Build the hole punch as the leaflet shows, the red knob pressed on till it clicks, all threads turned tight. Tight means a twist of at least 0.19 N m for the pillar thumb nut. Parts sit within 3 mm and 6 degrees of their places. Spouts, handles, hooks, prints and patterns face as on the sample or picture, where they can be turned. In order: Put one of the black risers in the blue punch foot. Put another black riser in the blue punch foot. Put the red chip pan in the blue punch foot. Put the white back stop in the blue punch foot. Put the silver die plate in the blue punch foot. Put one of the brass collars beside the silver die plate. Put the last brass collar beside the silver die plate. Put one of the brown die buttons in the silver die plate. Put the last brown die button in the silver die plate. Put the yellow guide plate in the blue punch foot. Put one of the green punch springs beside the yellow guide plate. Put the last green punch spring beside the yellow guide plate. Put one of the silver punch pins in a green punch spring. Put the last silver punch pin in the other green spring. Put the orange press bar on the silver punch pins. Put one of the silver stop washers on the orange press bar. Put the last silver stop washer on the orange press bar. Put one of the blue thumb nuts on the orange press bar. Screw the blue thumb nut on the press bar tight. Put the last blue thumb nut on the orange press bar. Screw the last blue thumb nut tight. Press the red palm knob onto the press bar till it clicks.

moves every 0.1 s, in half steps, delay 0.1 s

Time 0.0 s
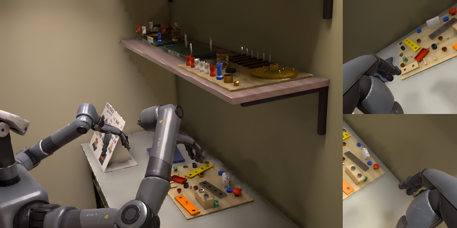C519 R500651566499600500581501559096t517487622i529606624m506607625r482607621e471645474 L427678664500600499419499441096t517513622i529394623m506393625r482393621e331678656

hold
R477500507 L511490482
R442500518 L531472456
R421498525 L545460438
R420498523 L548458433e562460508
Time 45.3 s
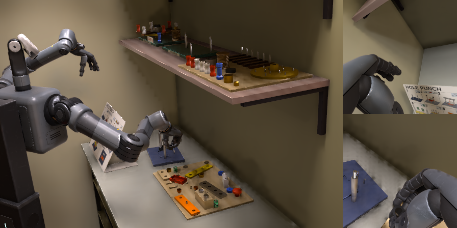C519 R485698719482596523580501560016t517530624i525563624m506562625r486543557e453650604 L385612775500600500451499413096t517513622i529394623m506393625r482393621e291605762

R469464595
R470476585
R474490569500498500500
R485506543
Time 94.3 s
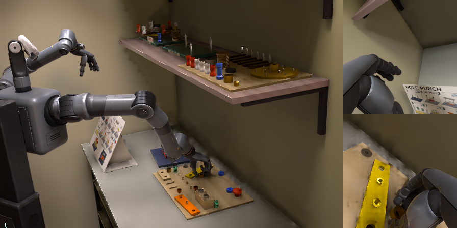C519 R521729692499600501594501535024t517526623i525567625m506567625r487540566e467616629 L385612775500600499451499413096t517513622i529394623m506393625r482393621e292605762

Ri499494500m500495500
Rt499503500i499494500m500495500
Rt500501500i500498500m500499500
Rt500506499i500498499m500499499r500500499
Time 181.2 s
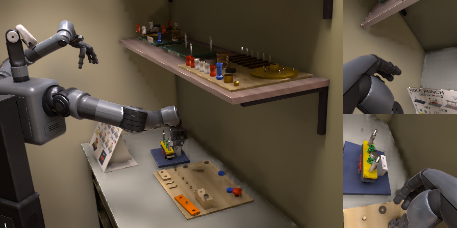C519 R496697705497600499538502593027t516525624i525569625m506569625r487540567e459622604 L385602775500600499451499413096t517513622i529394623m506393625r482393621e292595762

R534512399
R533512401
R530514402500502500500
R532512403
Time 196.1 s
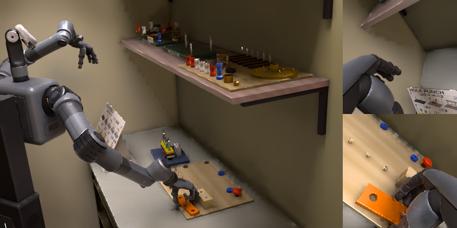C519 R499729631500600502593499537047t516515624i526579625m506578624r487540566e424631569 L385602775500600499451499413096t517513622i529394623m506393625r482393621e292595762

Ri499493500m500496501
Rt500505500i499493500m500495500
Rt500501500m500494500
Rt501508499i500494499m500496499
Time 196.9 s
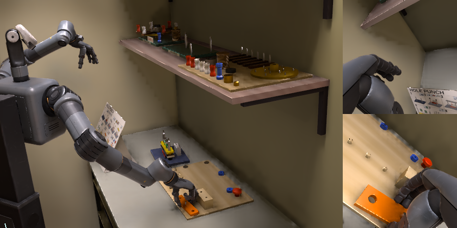C519 R500729631500600502593499537034t516521624i526571625m506572624r487540565e425630569 L385602775500600499451499413096t517513622i529394623m506393625r482393621e292595762

R496486500t506539485r500500497
R497478501t506533486i499483494m500483493
R500462506t506534485r500500497
R495448524501502498500
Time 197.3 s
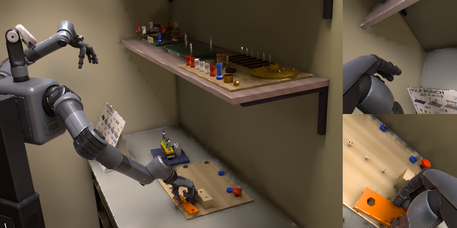C519 R499726631500600502593499537022t515528623i525564624m506569624r487540561e425627568 L385602775500600499451499413096t517513622i529394623m506393625r482393621e292595762

R491442550
R486446574500504500500m500483493r500501498
R485456591e542494525
R484466599500504500500e546504531
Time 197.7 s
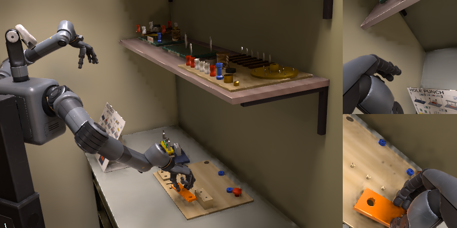C519 R497714641501600503594499535022t514528623i525564624m506569624r487541559e428622568 L385602775500600500451499413096t517513622i529394623m506393625r482393621e292595762

R483472601500506500500r500501499
R483472601
R484470599500504500500
R482470598500504500500
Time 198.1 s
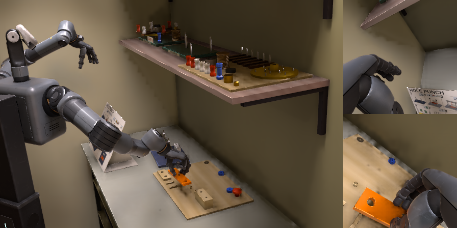C519 R494708663500600502595499532022t514528623i525564624m506569624r487542557e438625576 L385602775500600500451499413096t517513622i529394623m506393625r482393621e292595762

R482470600500506500500
R483470601
R483472601501504503500e539536576
R484472599502504501500
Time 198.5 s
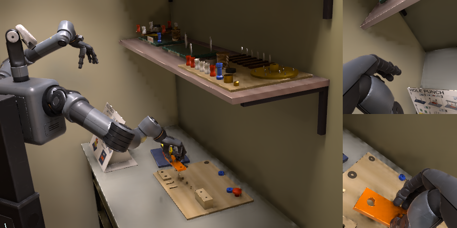C519 R490701685501600502596499529022t514528623i525564624m506569624r487542557e447633590 L385602775500600500451499413096t517513622i529394623m506393625r482393621e292595762

R484470599500504500500
R483470601500504500500
R483470603500506500500
R483474603
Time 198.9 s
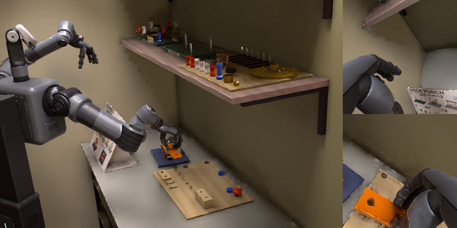C519 R487696707500600501597500525022t514528623i525564624m506569624r487542557e453642609 L385602775500600500451499413096t517513622i529394623m506393625r482393621e292595762

R483474603502504501500
R481476602503504499500
R481478602501504498500
R481482602500504500500e492500607
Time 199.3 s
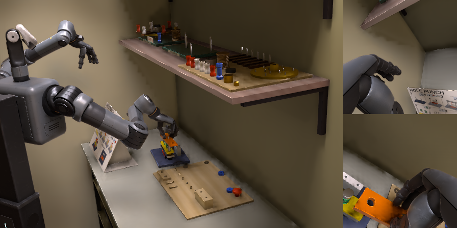C519 R483691728500600501597500522022t514528623i525564624m506569624r487542557e454649633 L385602775500600500451499413096t517513622i529394623m506393625r482393621e292595762

R483484601502504501500e489492603
R486496589502504501500
R486508572501504498500
R490516546
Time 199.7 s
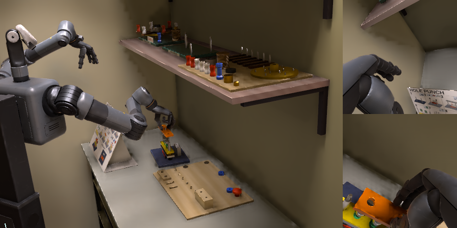C519 R479688752500600501598500519022t514528623i525564624m506569624r487542557e451648656 L385602775500600499451499413096t517513622i529394623m506393625r482393621e292595762

R496520520
R500514504502500501500
hold
hold
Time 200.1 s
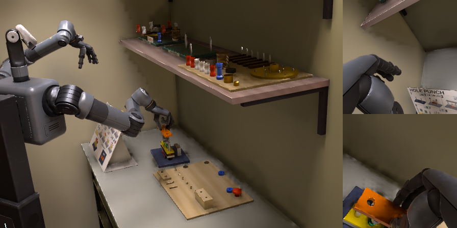C519 R478691759501600501598499518022t514528623i525564624m506569624r487542557e448648662 L385602775500600499451499413096t517513622i529394623m506393625r482393621e292595762

hold
R504506501502504501500
R507514503503506499500
R506522502503504499500
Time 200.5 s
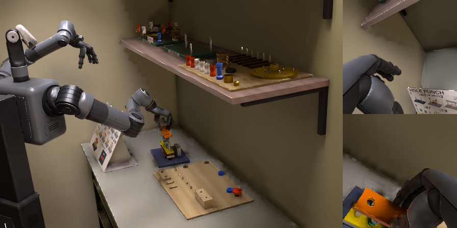C519 R478692759500600502599499517022t514528623i525564624m506569624r487542557e448649662 L385602775500600499451499413096t517513622i529394623m506393625r482393621e292595762

R504528501
R501526498
R500518500
R498508499
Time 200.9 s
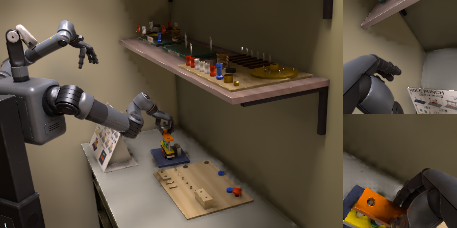C519 R479697759501600503599499515022t514528623i525564624m506569624r487542557e447650663 L385602775500600499451499413096t517513622i529394623m506393625r482393621e292595762

hold
hold
hold
R500502500499502502500
hold
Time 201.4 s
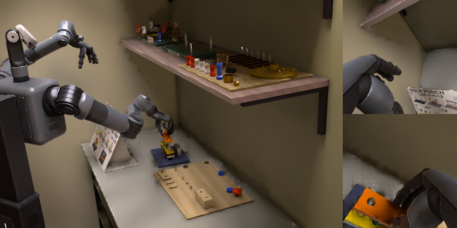C519 R479699759501600503599499515022t514528623i525564624m506569624r487542557e447650663 L385602775500600499451499413096t517513622i529394623m506393625r482393621e292595762

R503502499
hold
R501500498
R499500502
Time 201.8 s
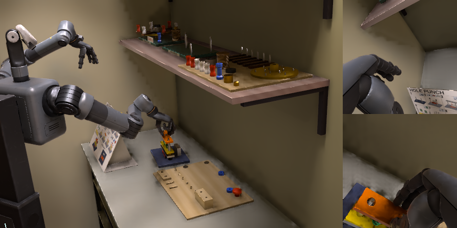C519 R479699759500600503599500514022t514528623i525564624m506569624r487542557e446651663 L385602775500600499451499413096t517513622i529394623m506393625r482393621e292595762

R497502501
R496502499
R498506499
R500508500
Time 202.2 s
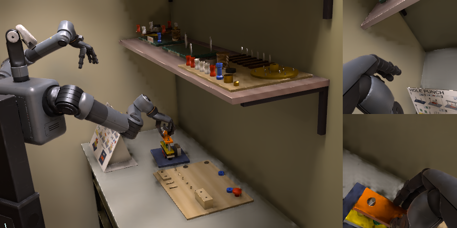C519 R479700759500600503599500514022t514528623i525564624m506570624r487542557e446651663 L385602775500600499451499413096t517513622i529394623m506393625r482393621e292595762

R500508500
R501508498
hold
hold
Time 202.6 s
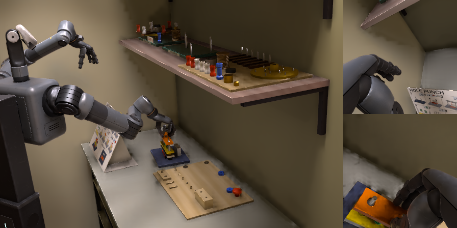C519 R479702759500600503599500514022t514528623i525564624m506570624r487542557e446651663 L385602775500600499451499413096t517513622i529394623m506393625r482393621e292595762

hold
R500502500t506531487i499486495m500484493
R500500500t504517495i500494498m500491497r500499504
R498492499t503501500i500503500m500499499r500500506
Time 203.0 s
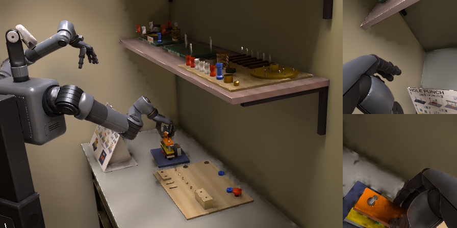C519 R479702759500600503599500514022t514528623i525564624m506569624r487542557e445651663 L385602775500600499451499413096t517513622i529394623m506393625r482393621e292595762

R500482500t502495501i501507501m500502500r500500507
R500478500t502494501i501508501r500500506
R500478500t501494501i500505501r500499504
Rt500497500e506490500
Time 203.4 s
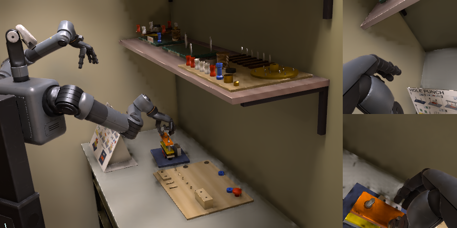C519 R479699759500600503599500514031t517524623i526571625m506571624r487541565e446651663 L385602775500600499451499413096t517513622i529394623m506393625r482393621e292595762

Rr500499501
hold
R498500499
hold
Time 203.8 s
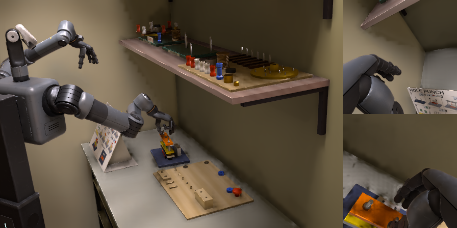C519 R479698759500600503599500514033t517522623i526572625m506571624r487540567e447649663 L385602775500600499451499413096t517513622i529394623m506393625r482393621e292595762

hold
Rt500497501i500505501m500496498
Rt500486502i502516502m500484488
Rt500474501i502525501m500474470
Rt500471498i502527498m500477461
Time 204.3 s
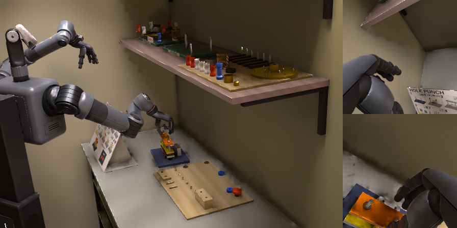C519 R479698759500600503599500514037t517518624i526578626m506566621r487540567e447650663 L385602775500600499451499413096t517513622i529394623m506393625r482393621e292595762

Rt501478496i502518496m500489468
Rt500488497m500498480
Rm500500491
Rm500500495
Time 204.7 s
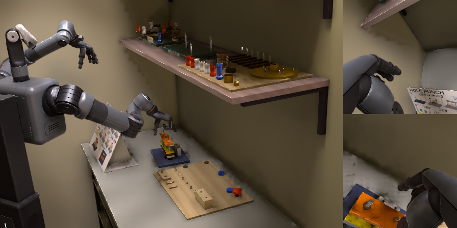C519 R479698759500600503599500514067t517489622i529602625m506544580r487540567e447650663 L385602775500600499451499413096t517513622i529394623m506393625r482393621e292595762

hold
R500498500t500503501i500499500
R501488498t500508502i499494500
R505478493t500511502i499491500
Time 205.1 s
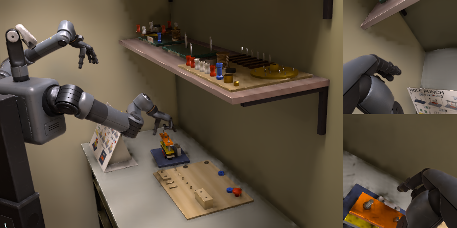C519 R479698759500600503599500514066t517488622i528599626m506544575r487540567e447650663 L385602775500600499451499413096t517513622i529394623m506393625r482393621e292595762

R516476476499498502500t500510501i499492499
R526480457499496502500t500510498i499492494
R538494438500496500500t500510493i499491489
R547512426500496500500t500512488i499489485
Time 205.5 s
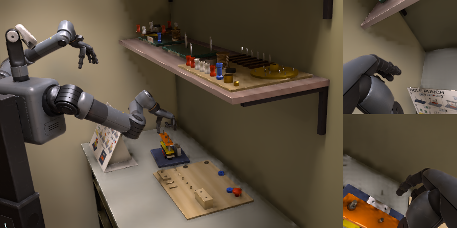C519 R482693754499600502599500516049t517500624i527589624m506544575r487540567e450649658 L385602776500600499451499413096t517513622i529394623m506393625r482393621e292595762

R548528422497494501500t500512486i499490489
R546538422497494501500t500511490i499490494e517496425
R544548427t500509494i500497498e511496429
R542558433500496500500t500503498i500496499
